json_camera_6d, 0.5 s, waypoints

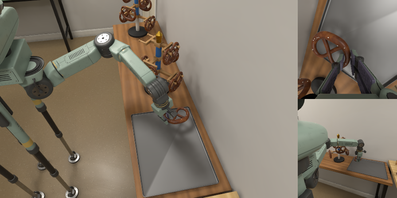R 85 92 1002, 22 54 81, -73 64 -23, 18. Base. Camera 871, 0 -67 -74
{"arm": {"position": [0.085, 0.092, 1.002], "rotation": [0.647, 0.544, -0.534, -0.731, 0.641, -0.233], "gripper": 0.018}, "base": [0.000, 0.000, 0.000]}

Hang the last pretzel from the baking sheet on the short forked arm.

{"arm": {"position": [0.020, 0.036, 0.958], "rotation": [0.897, 0.103, -0.430, -0.381, 0.674, -0.633], "gripper": 0.014}, "base": [0.000, 0.000, 0.000]}
